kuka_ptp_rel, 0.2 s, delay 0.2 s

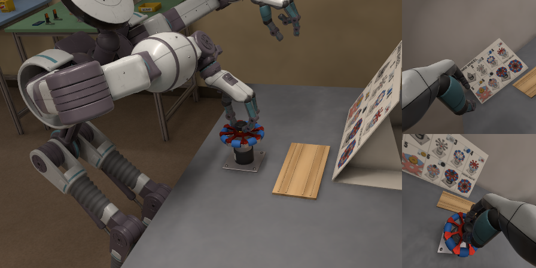R joints 149 32 -101 129 71 -87 105, 613 12 137, -1 1 -100, 99 -12 -1, 26, tips 21 34 153, 34 80 154, 8 82 154. L joints 150 79 -84 133 66 -79 55, 639 329 302, 32 7 -94, -95 0 -32, 22, tips 21 -29 153, 22 -87 155, 9 -55 92. Torso joints 285. Camera 1196 -1035 815, -49 71 -50, 85 50 -13

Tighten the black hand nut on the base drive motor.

R: PTP_REL {A1 -0.01, A2 0.53, A3 0.18, A4 0.37, A5 -0.55, A6 0.72, A7 -1.80}
R: GRIP(14.2)
R: SET_thumb({thumb_x -1.8, thumb_y -19.5, thumb_z 5.9})
R: SET_index({index_x 1.9, index_y 9.3, index_z 2.8})
R: SET_middle({middle_x 0.1, middle_y 11.0, middle_z 4.0})
L: PTP_REL {A1 0.04, A2 -0.03, A3 0.02, A4 0.05, A5 0.01, A6 -0.06, A7 0.04}
L: GRIP(22.2)
